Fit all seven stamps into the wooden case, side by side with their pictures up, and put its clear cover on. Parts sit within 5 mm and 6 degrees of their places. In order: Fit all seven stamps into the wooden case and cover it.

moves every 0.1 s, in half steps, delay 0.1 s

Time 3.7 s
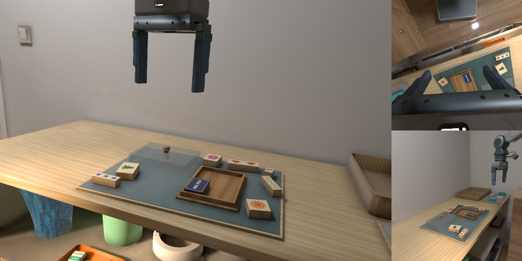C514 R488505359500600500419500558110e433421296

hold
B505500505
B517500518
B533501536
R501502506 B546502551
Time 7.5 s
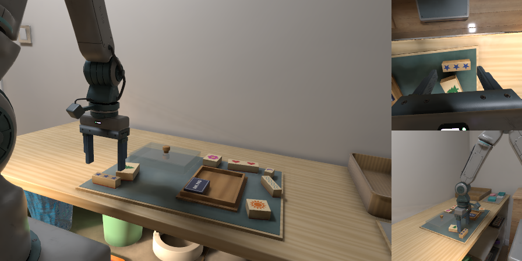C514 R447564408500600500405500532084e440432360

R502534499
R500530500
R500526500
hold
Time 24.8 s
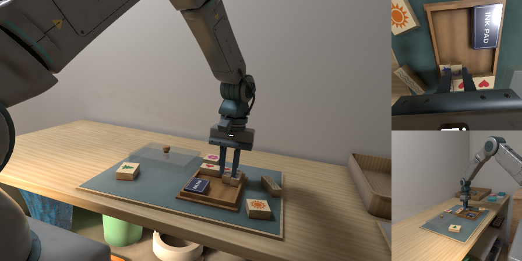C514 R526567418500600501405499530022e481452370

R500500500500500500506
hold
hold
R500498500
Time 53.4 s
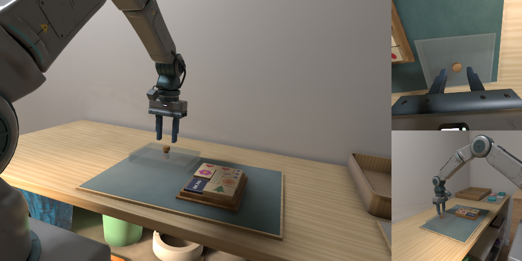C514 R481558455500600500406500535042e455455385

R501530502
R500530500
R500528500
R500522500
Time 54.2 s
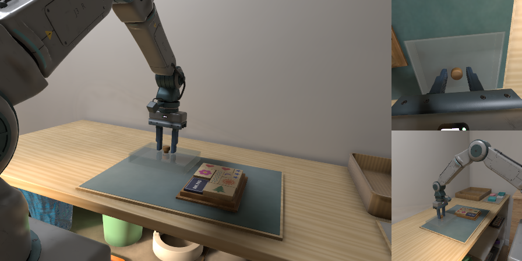C514 R481567456500600500406500535024e456459388

hold
R502496499
R504486495500506500500
R509472488500512500500
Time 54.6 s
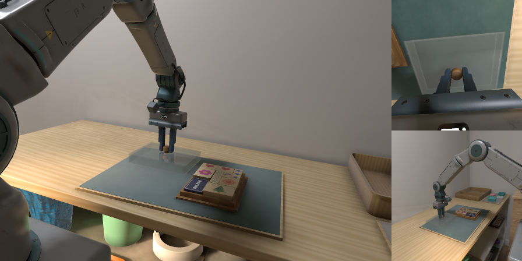C514 R481567456500600500406500535023e456459388

R525458472500528500500
R540450454500546500500
R555464436500564500500
R567484424500576500500
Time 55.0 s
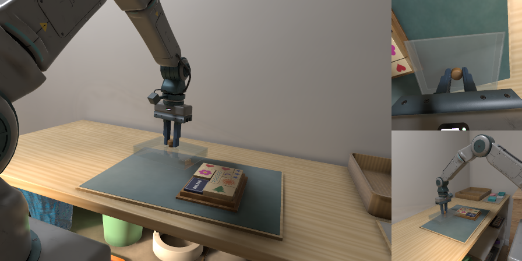C514 R487559450500600500416500554023e456453383

R571496420500582500500
R573498419500584500500
R572498417500584500500
R571498420500582500500
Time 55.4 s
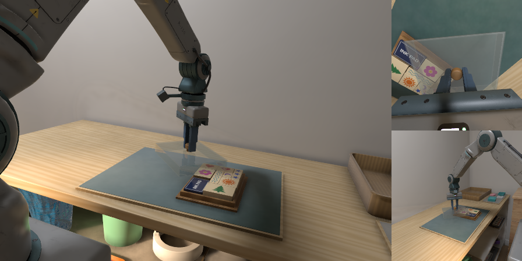C514 R501557432500600500462500593023e458447376

R564498426500574500500
R555498436500564500500
R539498455500546500500
R524500474499526498500
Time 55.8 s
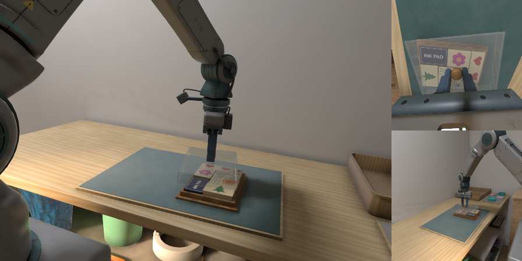C514 R515557416500600501518499598023e461445373

R510500490497512499500
R502500496
hold
hold
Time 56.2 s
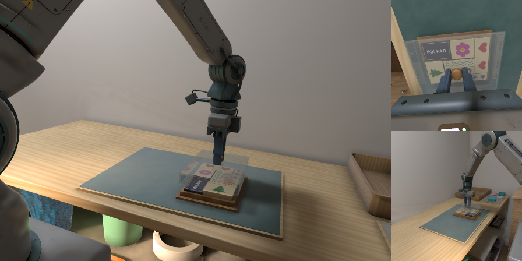C514 R518557413500600500531500595023e462445373

hold
hold
R498498501
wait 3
R499508498
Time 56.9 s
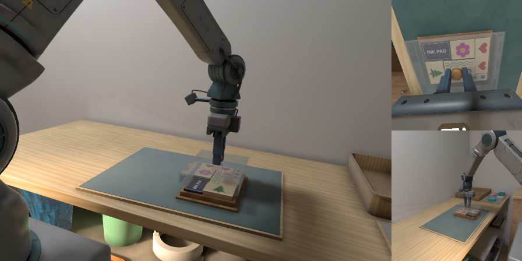C514 R518557413500600500531500595023e462445373

R497518499
R500520500
R500516500
R500514500
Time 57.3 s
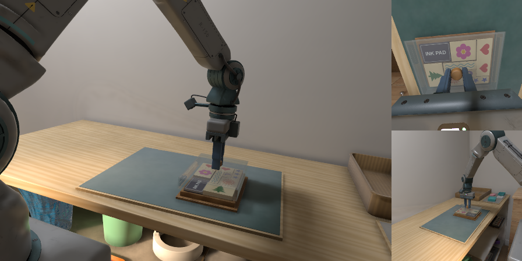C514 R518560413500600500531500595023e462446374

R500512500
R500512500
R500514500
R500512500
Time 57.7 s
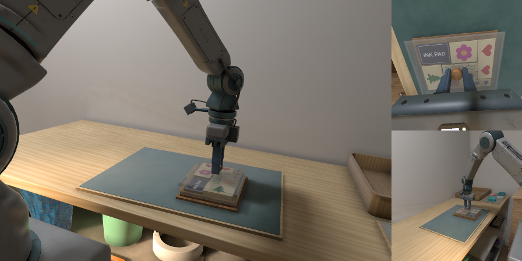C514 R518564413500600500531500595023e463447375

R500508500
hold
hold
R500502500500500500525
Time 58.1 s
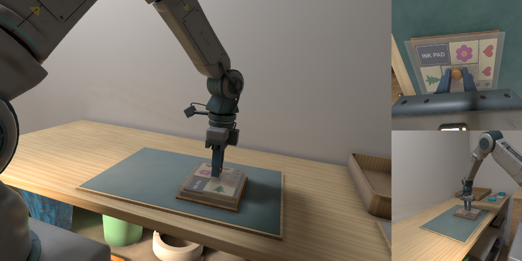C514 R518565413500600500531500595023e464448376

hold
hold
hold
R500498500
R500488500
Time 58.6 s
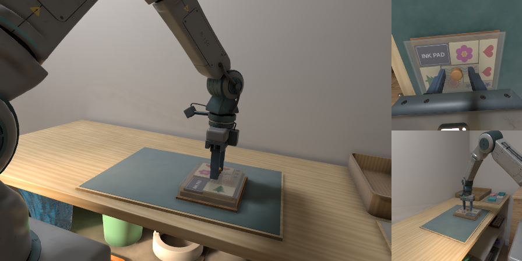C514 R518565413500600500531500595048e464448376

R499474498
R496454498
R493438492500500500540
R487426482500500500540
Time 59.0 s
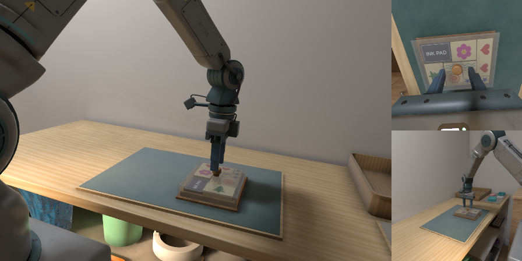C514 R517558413500600500530500595048e462446373

R479420471500500500540
R469426462498500501524
R466438457
R471460466
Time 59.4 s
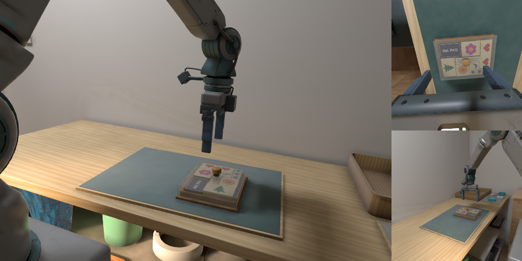C514 R512542406500600500531500595110e455436363

R481476474
R490490487
hold
hold
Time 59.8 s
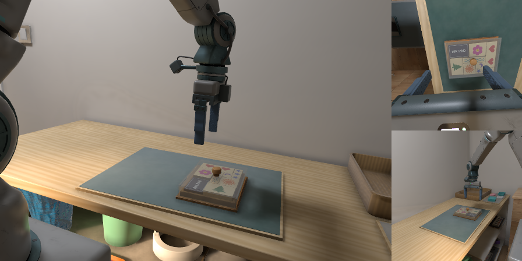C514 R508537401500600499531501595110e451431356

hold
hold
hold
hold
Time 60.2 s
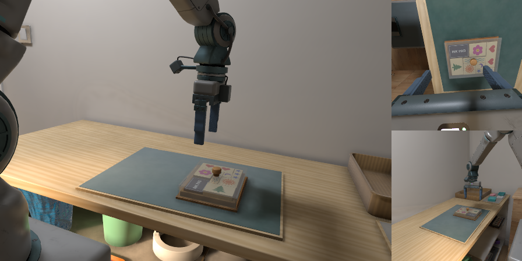C514 R508537401500600499531501595110e451431356

hold
hold
hold
hold
